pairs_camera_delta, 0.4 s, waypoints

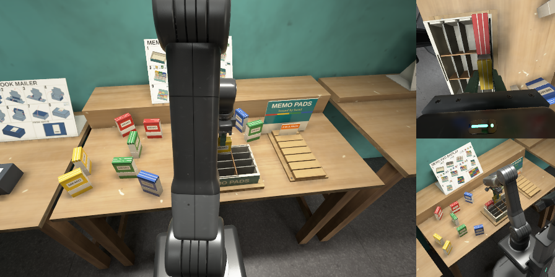R 56 5 794, 0 72 70, -11 -69 71, 30. Base. Head -6 44. Camera 698, 0 -72 -70

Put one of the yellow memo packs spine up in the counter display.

position x=-1 y=+15 z=+15 rotation rx=+0.1 ry=+0.0 rz=+0.6 grip=-5 | base forward=+0 left=+0 turn_left=+0.0 | head pan=+0.1 tilt=+0.0
